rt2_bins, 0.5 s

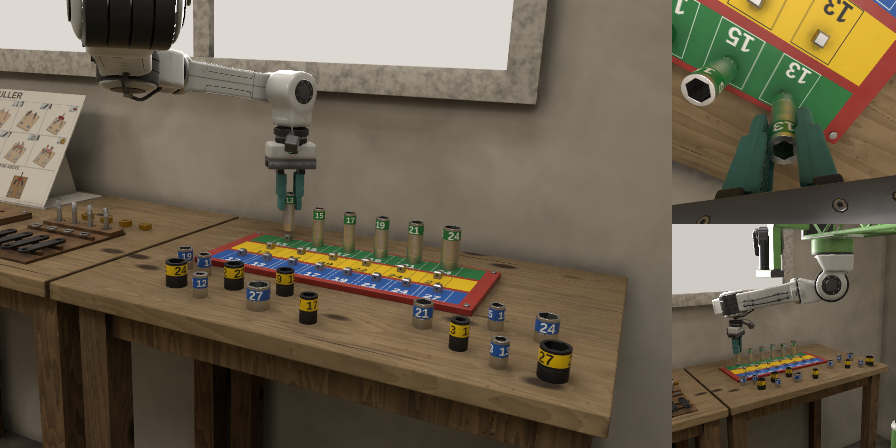R 897 104 78, 0 0 -100, -65 76 0, 23. Base. Camera -248 -522 356, 88 40 -24, 42 -91 4

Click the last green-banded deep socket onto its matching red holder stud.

0 129 129 119 127 129 130 255 128 128 128
